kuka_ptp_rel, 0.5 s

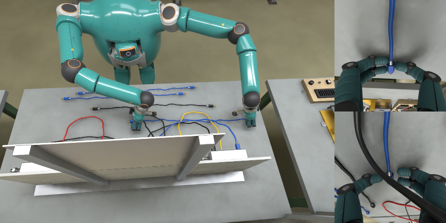R joints 113 17 -94 73 95 -90 77, 475 26 4, 2 -33 -95, 100 2 1, 27, tips 0 -23 129, 12 21 130, -12 22 131. L joints 85 89 -88 72 86 -69 7, 491 634 3, 1 34 -94, -100 0 -1, 13, tips 0 18 129, 12 -11 130, -12 -13 131. Torso joints 439. Base. Camera 871 143 931, -43 6 -90, 7 100 3

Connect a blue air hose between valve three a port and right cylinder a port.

R: PTP_REL {A1 0.00, A2 0.04, A3 0.00, A4 0.05, A5 0.00, A6 0.01, A7 0.02}
R: GRIP(27.9)
R: SET_index({index_x 0.0, index_y 1.1, index_z 0.4})
L: PTP_REL {A1 0.02, A2 0.02, A3 0.00, A4 0.06, A5 -0.02, A6 -0.02, A7 0.04}
L: GRIP(0.0)
L: SET_thumb({thumb_x 0.0, thumb_y -16.2, thumb_z -8.9})
L: SET_index({index_x 0.0, index_y 9.9, index_z -6.4})
L: SET_middle({middle_x 0.0, middle_y 13.6, middle_z -6.8})
